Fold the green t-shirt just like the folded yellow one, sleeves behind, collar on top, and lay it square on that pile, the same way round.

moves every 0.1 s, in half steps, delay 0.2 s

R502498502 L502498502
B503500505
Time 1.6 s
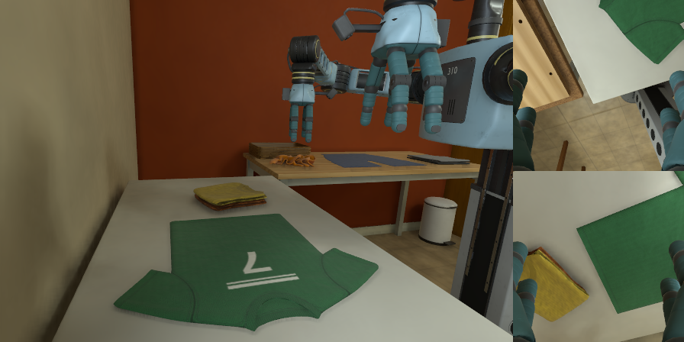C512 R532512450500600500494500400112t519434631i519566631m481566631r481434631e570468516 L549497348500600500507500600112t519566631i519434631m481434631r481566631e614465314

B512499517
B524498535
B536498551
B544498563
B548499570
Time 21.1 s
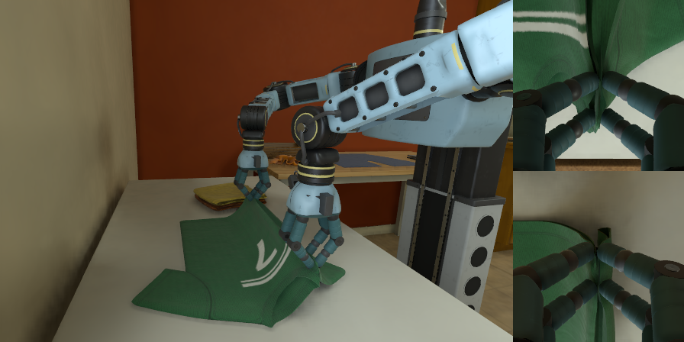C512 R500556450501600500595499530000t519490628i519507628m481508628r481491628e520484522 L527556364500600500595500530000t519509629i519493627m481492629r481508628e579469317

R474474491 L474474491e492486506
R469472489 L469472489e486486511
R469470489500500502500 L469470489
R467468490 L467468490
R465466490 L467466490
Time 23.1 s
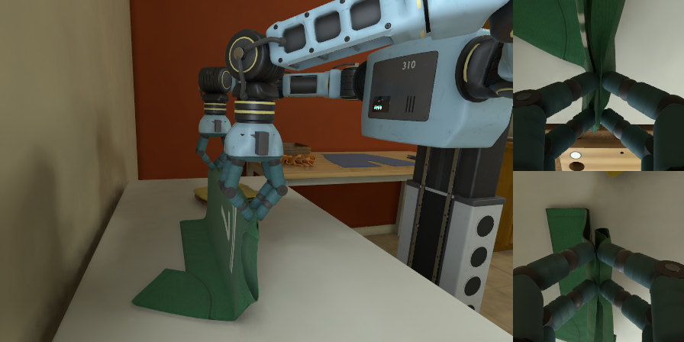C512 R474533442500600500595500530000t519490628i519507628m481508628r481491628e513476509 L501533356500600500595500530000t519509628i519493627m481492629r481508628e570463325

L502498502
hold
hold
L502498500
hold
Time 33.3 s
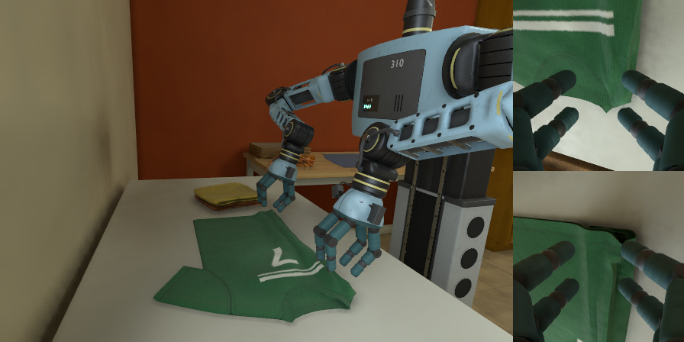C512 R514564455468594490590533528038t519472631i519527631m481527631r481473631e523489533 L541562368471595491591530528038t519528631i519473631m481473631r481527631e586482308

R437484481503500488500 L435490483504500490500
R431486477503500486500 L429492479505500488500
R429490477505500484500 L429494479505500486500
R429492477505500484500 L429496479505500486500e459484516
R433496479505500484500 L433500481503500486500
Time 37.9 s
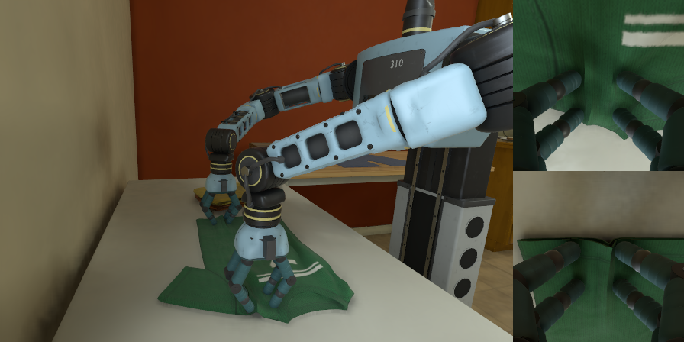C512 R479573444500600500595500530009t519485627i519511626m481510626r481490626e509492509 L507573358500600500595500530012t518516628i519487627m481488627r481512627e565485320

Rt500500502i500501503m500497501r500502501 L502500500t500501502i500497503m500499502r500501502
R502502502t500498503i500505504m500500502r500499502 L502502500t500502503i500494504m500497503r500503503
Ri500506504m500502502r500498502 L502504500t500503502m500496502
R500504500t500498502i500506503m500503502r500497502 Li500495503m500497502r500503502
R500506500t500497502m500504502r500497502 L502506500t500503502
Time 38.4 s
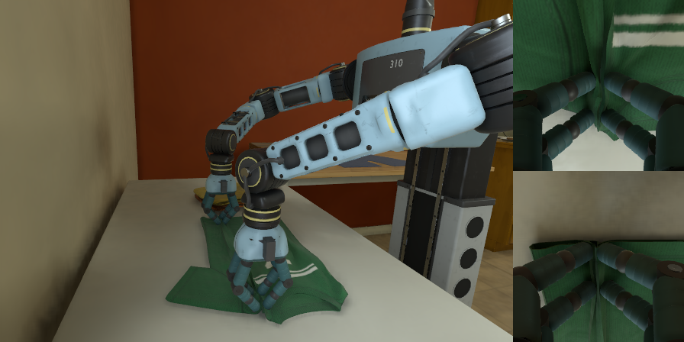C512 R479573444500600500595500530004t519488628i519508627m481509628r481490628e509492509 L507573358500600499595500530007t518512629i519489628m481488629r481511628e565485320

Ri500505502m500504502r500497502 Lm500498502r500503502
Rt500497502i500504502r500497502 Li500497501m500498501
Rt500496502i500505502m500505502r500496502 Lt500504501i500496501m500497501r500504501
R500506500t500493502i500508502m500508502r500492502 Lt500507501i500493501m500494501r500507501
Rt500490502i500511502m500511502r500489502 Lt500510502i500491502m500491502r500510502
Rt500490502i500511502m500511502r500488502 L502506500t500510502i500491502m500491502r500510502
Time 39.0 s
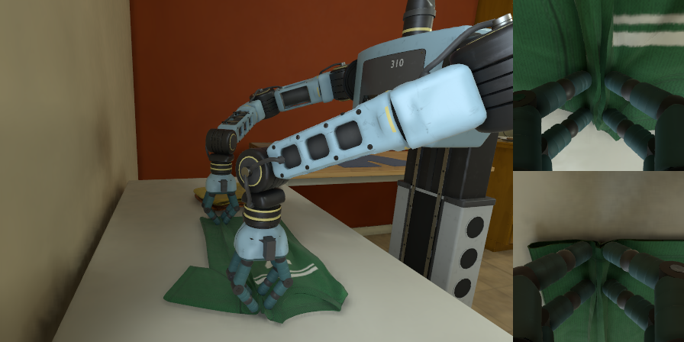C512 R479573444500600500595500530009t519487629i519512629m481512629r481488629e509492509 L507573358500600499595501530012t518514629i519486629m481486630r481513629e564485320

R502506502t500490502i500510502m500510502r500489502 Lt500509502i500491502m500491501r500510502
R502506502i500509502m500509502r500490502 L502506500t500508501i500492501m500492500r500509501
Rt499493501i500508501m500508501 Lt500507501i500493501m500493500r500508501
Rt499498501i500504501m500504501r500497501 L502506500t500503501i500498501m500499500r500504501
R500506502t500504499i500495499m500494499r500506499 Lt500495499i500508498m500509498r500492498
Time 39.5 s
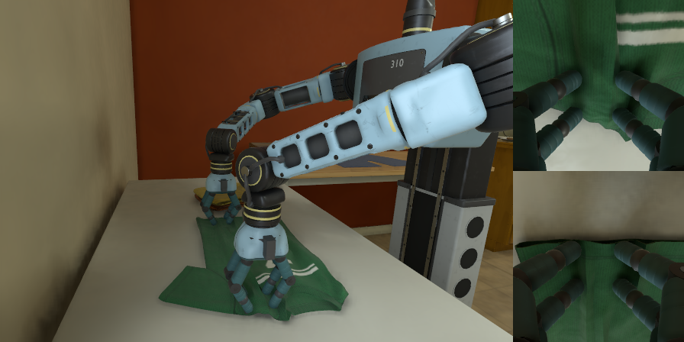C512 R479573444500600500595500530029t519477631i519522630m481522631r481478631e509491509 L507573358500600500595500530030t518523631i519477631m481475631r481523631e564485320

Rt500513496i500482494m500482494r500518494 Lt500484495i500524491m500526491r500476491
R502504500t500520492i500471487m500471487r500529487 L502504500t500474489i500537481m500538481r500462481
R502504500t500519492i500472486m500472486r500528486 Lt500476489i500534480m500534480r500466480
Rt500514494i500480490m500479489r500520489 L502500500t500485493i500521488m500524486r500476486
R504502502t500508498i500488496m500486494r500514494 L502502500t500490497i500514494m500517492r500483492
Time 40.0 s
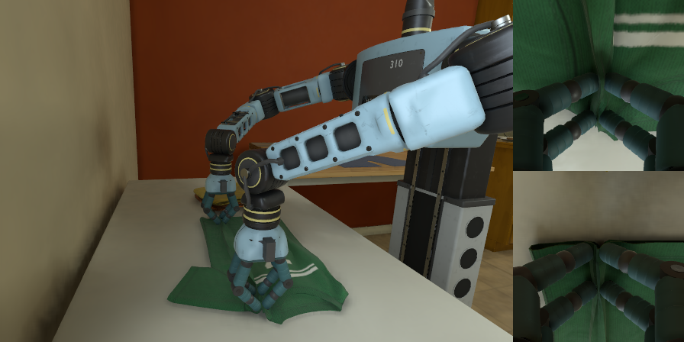C512 R479574444500600500595500530000t518490627i519506625m481509626r481491627e509492509 L507574358500600499595500530000t518510627i519494625m481491626r481508626e565485320

Rt500504500i500494499m500491497r500509497 L502504500t500494499i500509497m500512496r500488496
R502504500t500502501i500498500m500495499r500505499 Lt500497500i500505499m500507498r500493498
Rt500500501i500501501m500498500r500502500 L502506500t500499501i500501501m500504500r500496500
R502506500t500499501i500502502m500500501r500500501 Lt500501501i500499501m500501500r500499500
Rt500498501i500504502m500501501r500499501 Lt500502502i500497502m500499501r500500501
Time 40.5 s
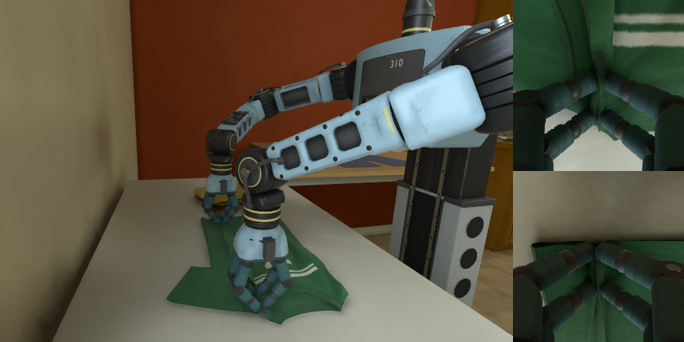C512 R479573444500600500595500530001t518490628i519507627m481509628r481491628e509492509 L507573358500600499595500530001t518510628i519493627m481491628r481509628e565485320

Rm500502501r500498501 Lr500501501
Rt500498502i500504502m500502502 Lm500499501
Rt500497503i500505503m500504503r500497503 Lt500503503i500496503m500497503r500504503
Rt500500501i500498500m500498500r500503500 L502506500t500501501i500502500m500502500r500498500
R500506500t500509496i500485493m500485493r500515493 Lt500494498i500511496m500512496r500489496
Rt500514493i500478488m500478488r500522488 Lt500490496i500517492m500517492r500483492
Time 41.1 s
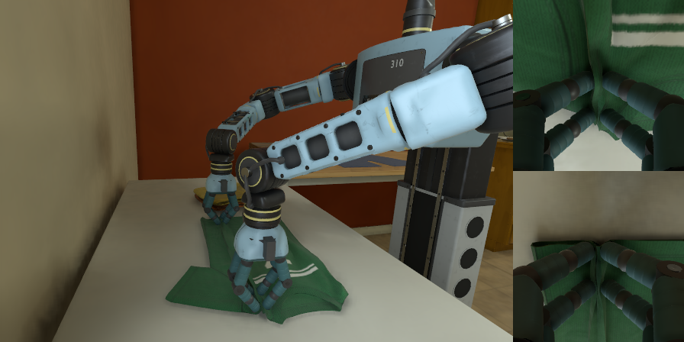C512 R479573444499600500595501530004t519489630i519509629m481510629r481490629e509492509 L507573358500600500595501530003t518510630i519490629m481489630r481509629e565485320

Rt500511495i500483492m500482491r500518491 L502506500t500493497i500512494m500513494r500487494
Rt500517491i500474484m500473483r500528483 Lt500487494i500520489m500522488r500479488
Rt500521488i500469479m500468478r500532478 Lt500483491i500525484m500527484r500474484
Rt500523486i500467475m500466475r500535474 L500504500t500477486i500533475m500535474r500466475
R502504502i500466474m500465474 Li500534474m500536473r500465473
Lt500476485
L502506500
R502506500
hold
Li500535474
hold
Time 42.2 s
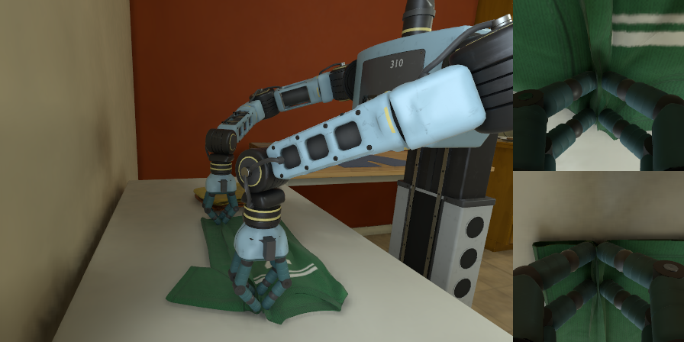C512 R479573444500600500595500530000t519491629i519506628m481508629r481492629e509492509 L507573358500600499595501530000t518509629i519493629m481491629r481508629e565485320

hold
R504498502 L502498500502500498500
R506490504502502498500 L504490500
R510482506 L508482500
R512476505 L512474503
R516472507 L516470505
R518470507500500498500 L518468505502500498500
R518468507500500496500 L520468505502500496500
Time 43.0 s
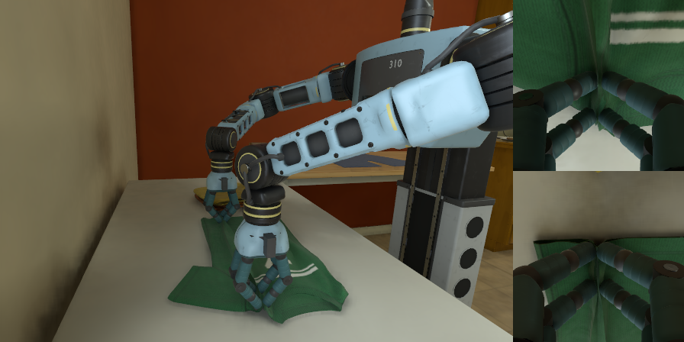C512 R480571444500600501596499530000t519491629i519506628m481508629r481492629e509490511 L508570358501600500595499530000t519509629i519493629m481491629r481508629e566484318

R520468505502500494500 L520468507502500494500
R522466505502500494500 L522468507502500494500
R526466507502500494500 L526468509502500494500
R528466509502500494500 L528466509
R531466511 L531464511502500496500
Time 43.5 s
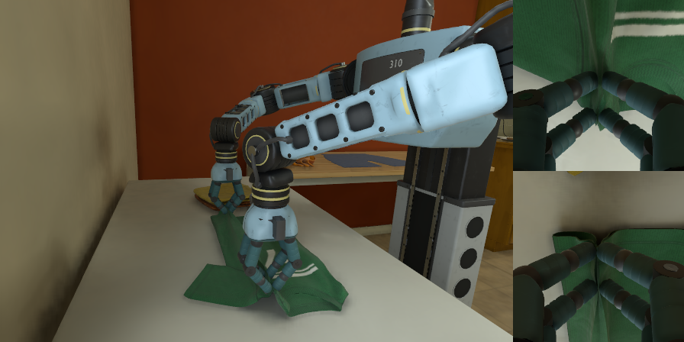C512 R485563446504600501595496530000t519491629i519506628m481508629r481492629e510488514 L512563359504600501595496530000t519509629i519493629m481491629r481508629e568481316

R531466511502500496500 L531464511502500494500
R533464510502500494500 L533466510502500494500
R533464510502500494500 L533466510502500494500
R535464510502500494500 L535464510502500494500
R535466510502500494500 L535464510e510480494
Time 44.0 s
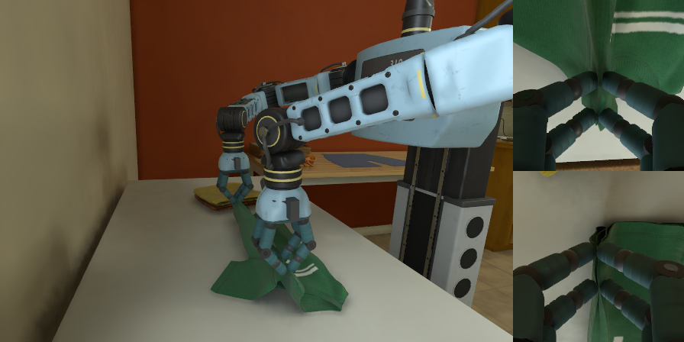C512 R491557448507600502595493529000t519491629i519506628m481508629r481492629e511485518 L518557361507600502595493530000t519509629i519493629m481491629r481508629e572478314

R537466510502500494500 L537464510502500494500
R537466512502500494500 L537466510
R537464512 L537466510502500494500
R537466512502500494500 L539466512502500494500
R537466512 L539466512502500494500
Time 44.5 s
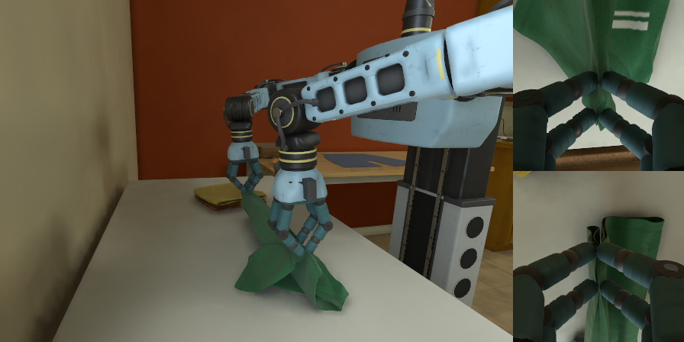C512 R498550450510599503595489529000t519491629i519506628m481508629r481492629e513483522 L525549363510599504595489530000t519509629i519493629m481491629r481508629e575475312

R537468512504500494500e504486510 L539468512502500494500i500534474
R539470512504500494500e504484510 L537470512502500494500
R539472512504500494500 L537472512502500494500
R537472510502500494500 L537472510502500494500
R537474510502500494500 L537474510502500494500
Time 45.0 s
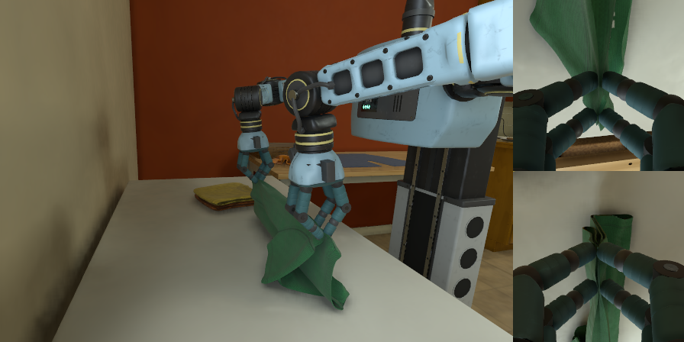C512 R505543452514599505595485529000t519491629i519506628m481508629r481492629e514480525 L533543366514599505594485530000t519509629i519493629m481491629r481508629e579473310

R537474510502500494500 L537474510502500494500
R537476510502500494500 L537478512502500494500
R535478510 L535480510
R533482510502500496500 L533482510502500496500
R531484511502500496500 L532482508
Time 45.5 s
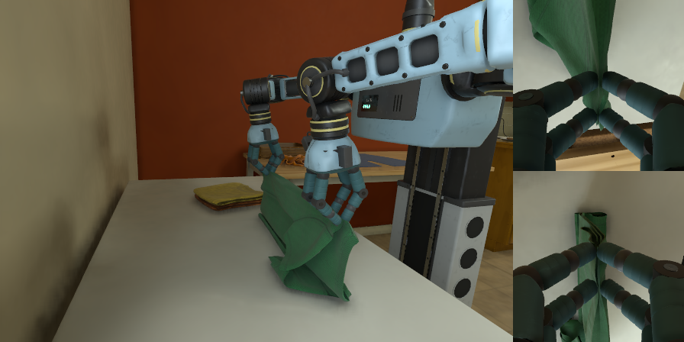C512 R513538454518598506594482529000t519491629i519506628m481508629r481492629e516479527 L540537368518598506594481529000t519509629i519493629m481491629r481508629e582471309

R531486511 L531484511500500496500
R528486509 L528486509
R526488509500500498500 L526488509
R524490507 L524490507
L516494505502500498500
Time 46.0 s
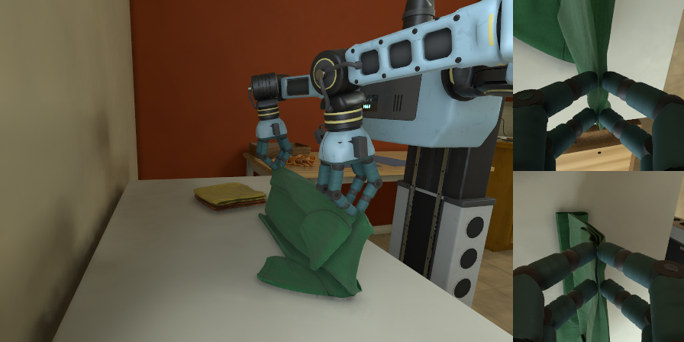C512 R519534457519598506594480529000t519491629i519506628m481508629r481492629e518478529 L546534370520598506593480530000t519509629i519493629m481491629r481508629e584471308

R510496504t500523486 L510496504
hold
hold
hold
hold
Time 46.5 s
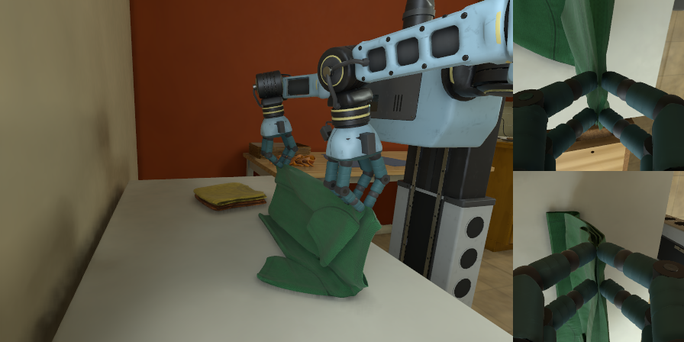C512 R521533457520598506593479529000t519491629i519507628m481508629r481492629e518478530 L548533371520598507593478529000t519509629i519493629m481491629r481508629e585471308

hold
hold
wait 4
R506500502500500498500 L504500500
R510500502502498496500 L506500502500500498500
R516500503502498494500 L510500504500500496500
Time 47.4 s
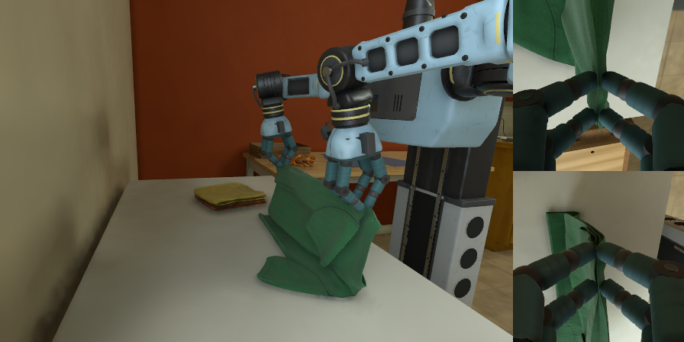C512 R521533457520598506593479529000t519491629i519507628m481508629r481492629e518478530 L548533371521598507593478529000t519509629i519493629m481491629r481508629e585471308

R520500505504498492500 L512500503502500494500
R522502507504500490500 L512500503502500492500
R524502509504500490500 L512500503504500490500
R524504507503500488500 L512502503503500488500
R526504507503500488500 L510504504503500488500
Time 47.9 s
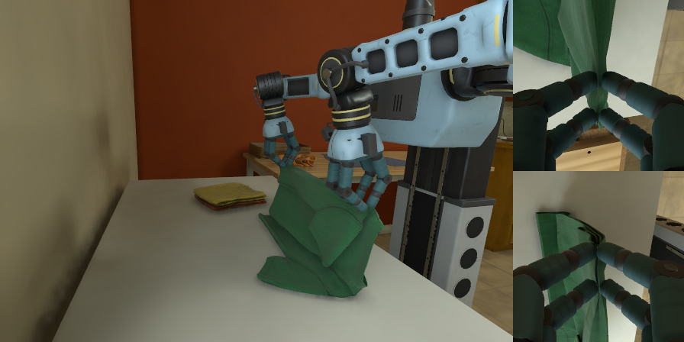C512 R524534458525596508592474529000t519491629i519507628m481508629r481492629e518478530 L550533371524597507592475529000t519509629i519493629m481491629r481508629e585471308

R524504507503500488500 L510506504503500488500
R522504507504500490500 L508508504503500488500
R520506507504500490500 L508508502504500490500
R518506505504500492500 L506508502504500492500
R512504503502500494500 L504504500502500494500
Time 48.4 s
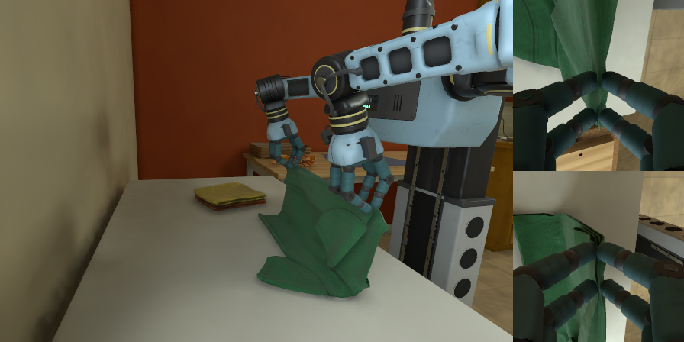C512 R529535460533594511589466529000t519491629i519507628m481509629r481492629e518479530 L552534372533594510590466529000t519509629i519493629m481492629r481508629e583472308

R506500502
hold
hold
hold
hold
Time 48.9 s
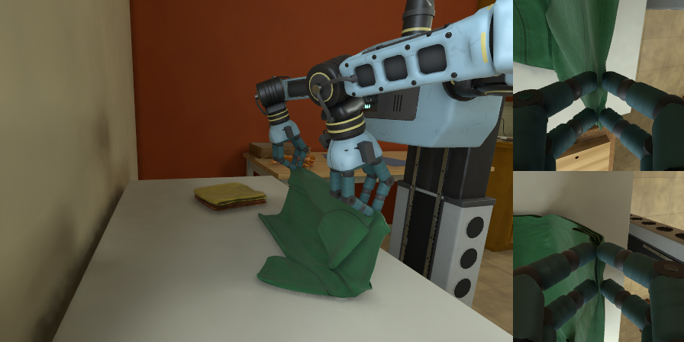C512 R531535460536593512588462528000t519491629i519507628m481509629r481492629e518480530 L552535372536593511588463528000t519509629i519493629m481492629r481508629e582473309

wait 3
R496500500500502500500 L496500500
R488500497 L490500498
R482502495 L484502497
R478502493 L480502493
R474504491 L476504493e490494502
R472506491e489496488 L474504491
R470508491 L474506491
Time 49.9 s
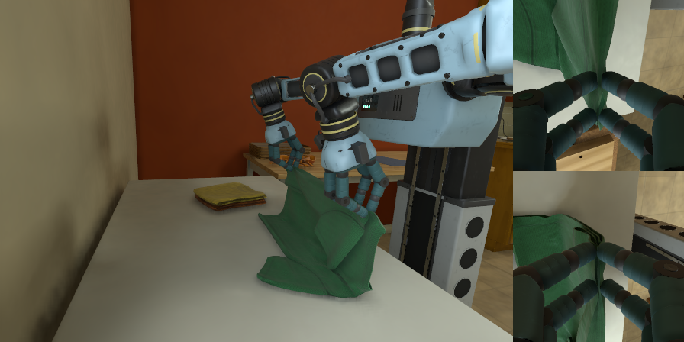C512 R527536459536592511588462528000t519491629i519507628m481509629r481492629e517480528 L549536371536593511588462528000t519509629i519493629m481492629r481508629e581473309

R467508490 L472508491502500500500
R467510490500500500500 L472512491
R465512490500500498500 L472514491502500498500
R467514490 L471516489
R467516490 L474518491500500498500
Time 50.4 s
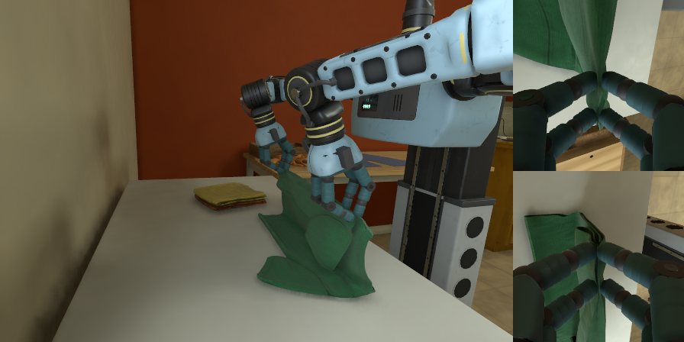C512 R520538457537592511588461527000t519491629i519507628m481509629r481492629e515480525 L543538369537592512588462528000t519509629i519493629m481492629r481508629e577473311

R472518491500500500500 L474520491
R472520491 L476520493
R476522493502500500500 L478520493500500500500
R478522493 L482522493
R480522493500500498500 L484522493
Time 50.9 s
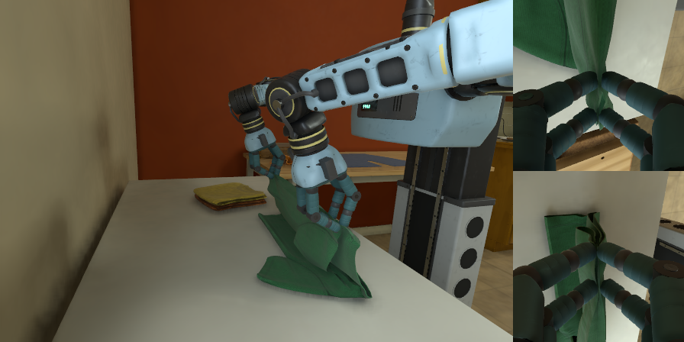C512 R513542455538592512588460527000t519491629i519507628m481509629r481492629e513482522 L537542367538592512588460528000t519509629i519493629m481492629r481508629e574475313

R482520493 L484520495500500500500
R484520495 L486518497
R488518497 L490516496
R492512498 L494510498
hold
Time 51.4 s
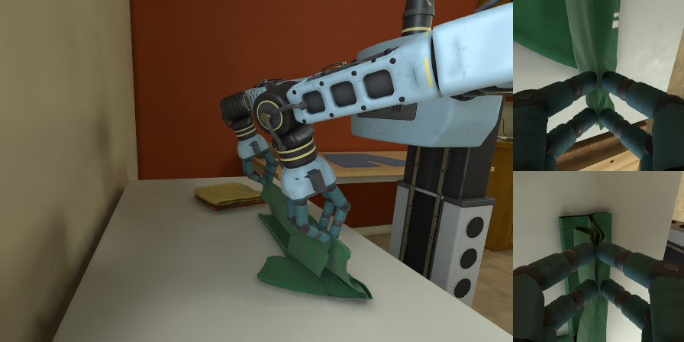C512 R509546453539591512587459527000t519491629i519507628m481509629r481492629e511484519 L533546366538592512587460528000t519509629i519493629m481492629r481508629e571477314

hold
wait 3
R500502498502500500500 L500504498500500498500
R496506498 L496508498
R494512496 L494512496502500498500
R490514496 L492514496502500498500
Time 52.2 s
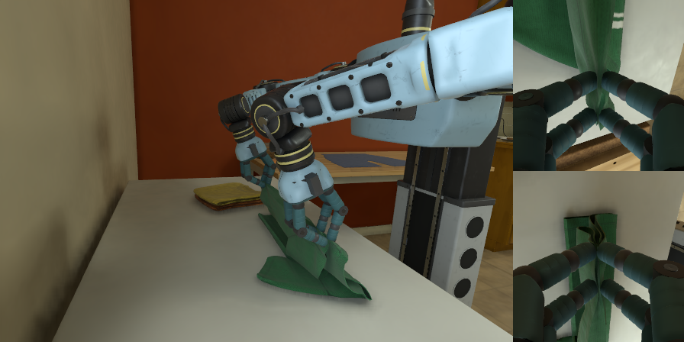C512 R508547453539591512587459527000t519491629i519507628m481509629r481492629e511484518 L533547366539591512587460528000t519509629i519493629m481492629r481508629e570477315

R490516496 L490516496
R488518497500500500500 L490518496
R488520497 L488518497
R486522497500500498500 L486520495
R486522497 L486520495
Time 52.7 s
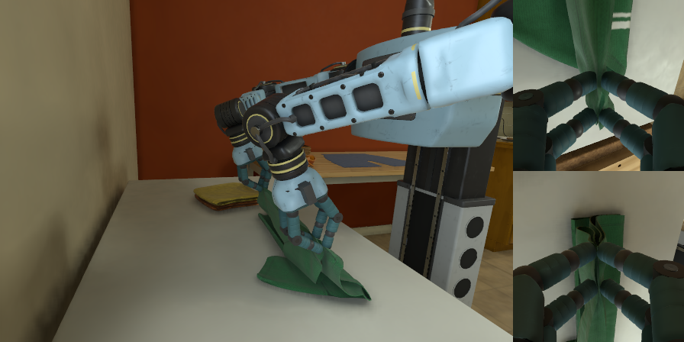C512 R506551452539591513587459527000t519491629i519507628m481509629r481492629e510486516 L530551365540591513587458527000t519509629i519493629m481492629r481508629e569479316

R486522495e491504480 L486522495500500500500
R484522495 L486522495
R484522495 L484524495e481508515
R484524495 L482524495
R482524495 L482524495
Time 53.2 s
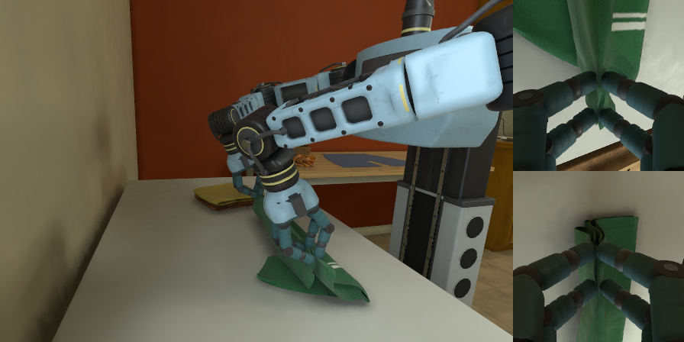C512 R502556451540591513586458527000t519491629i519507628m481509629r481492629e509487513 L527556364540591513586458527000t519509629i519493628m481492629r481508629e566481318

R482524495 L482524495500500500500
R482524493 L484524493
R482524493 L484524495
R482524495 L484524493
R482524495 L482524495
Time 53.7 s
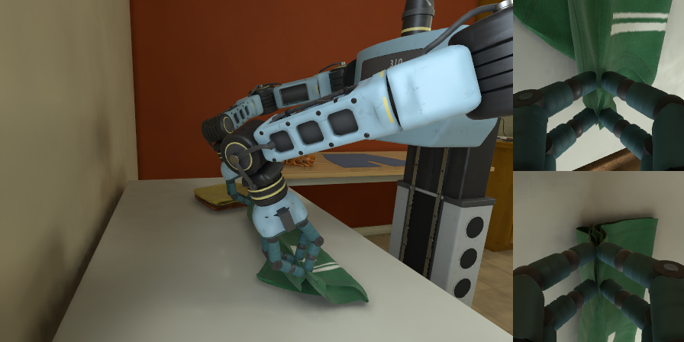C512 R498561450540591513586458527000t519491629i519507628m481509629r481492629e508489509 L523561363541590513586457527000t519509629i519493628m481492629r481508629e563483321

R482522495 L482524495
R482522495 L482522495
R482520495 L482520495
R482520495 L484520493
R482518493 L484518495
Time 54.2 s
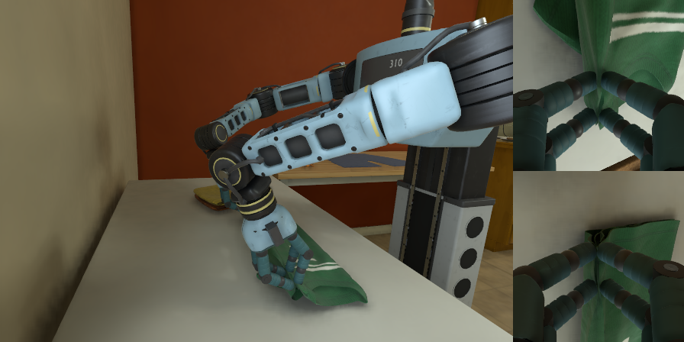C512 R494566449540591513587458527000t519491629i519507628m481509629r481492629e507491505 L519566361541590513586457527000t519509629i519493628m481492629r481508629e560486324

R482516495 L484516495
R484514495 L484514495
R484512495 L484514495
R486510495 L486512495
R486508495 L486510497
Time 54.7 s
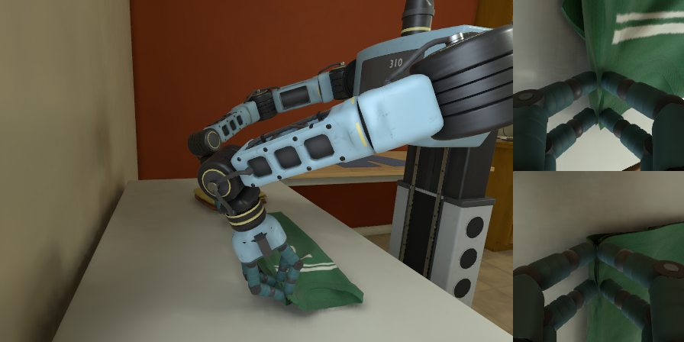C512 R490570447540591513586458527000t519491629i519507628m481509629r481492629e507493501 L514570360541590513586457527000t519509629i519493628m481492629r481508629e558489327

R488508497 L488506497
L494504498
hold
L502500500
R502498500
